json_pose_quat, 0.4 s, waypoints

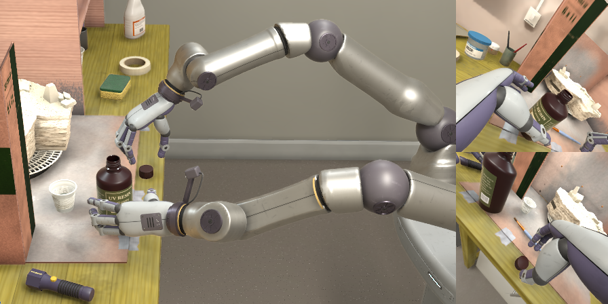R 715 -315 57, 0 0 -100, 100 10 0, 55, tips 16 16 137, 26 87 138, 5 87 138, -15 88 134. L 798 -66 111, 19 -92 -34, -98 -21 2, 106, tips 17 11 136, 28 -113 138, 5 -114 138, -17 -114 134. Camera 921 1193 1021, -22 -82 -53, -97 23 4
{"right": {"position": [0.715, -0.315, 0.057], "rotation": [0.000, 0.671, 0.741, -0.002], "gripper": 0.055, "thumb": [0.016, 0.016, 0.137], "index": [0.026, 0.087, 0.138], "middle": [0.005, 0.087, 0.138], "ring": [-0.015, 0.088, 0.134]}, "left": {"position": [0.798, -0.066, 0.111], "rotation": [0.366, 0.639, -0.510, 0.444], "gripper": 0.106, "thumb": [0.017, 0.011, 0.136], "index": [0.028, -0.113, 0.138], "middle": [0.005, -0.114, 0.138], "ring": [-0.017, -0.114, 0.134]}}

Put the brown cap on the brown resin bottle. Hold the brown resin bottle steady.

{"right": {"position": [0.714, -0.314, 0.028], "gripper": 0.039, "thumb": [0.017, 0.023, 0.137], "index": [0.024, 0.077, 0.138], "middle": [0.005, 0.079, 0.138], "ring": [-0.015, 0.078, 0.134]}, "left": {"position": [0.802, -0.108, 0.101], "rotation": [0.366, 0.639, -0.511, 0.443], "gripper": 0.091, "thumb": [0.017, 0.002, 0.137], "index": [0.027, -0.104, 0.138], "middle": [0.005, -0.105, 0.138], "ring": [-0.017, -0.106, 0.134]}}
